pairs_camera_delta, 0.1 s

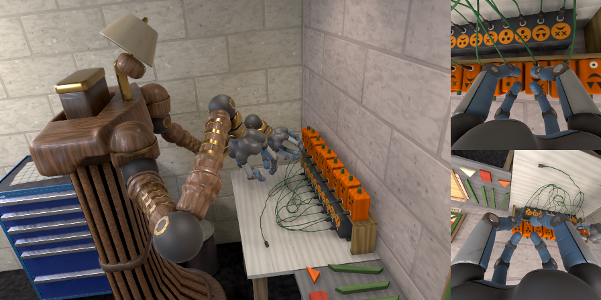R 132 72 1096, 50 70 51, 35 -70 62, 35, tips 0 -27 179, 27 0 179, 0 27 178, -27 0 178. L 372 9 1617, 84 51 16, -30 20 93, 32, tips 0 27 179, 27 -1 179, 1 -25 178, -25 1 178. Base. Camera 986, -10 -89 -44

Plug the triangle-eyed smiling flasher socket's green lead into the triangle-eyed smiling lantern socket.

R: position x=+0 y=+0 z=+0 grip=-1 thumb thumb_x=+0 thumb_y=+0 thumb_z=+0 index index_x=+0 index_y=+0 index_z=+0 middle middle_x=+0 middle_y=+0 middle_z=+0 ring ring_x=+0 ring_y=+0 ring_z=+0 | L: position x=-34 y=+23 z=-26 rotation rx=+0.7 ry=+6.4 rz=+4.0 grip=+2 thumb thumb_x=+0 thumb_y=+0 thumb_z=+0 index index_x=+0 index_y=+1 index_z=+0 middle middle_x=-1 middle_y=-2 middle_z=+0 ring ring_x=-1 ring_y=+0 ring_z=+0 | base forward=+0 left=+0 turn_left=+0.0
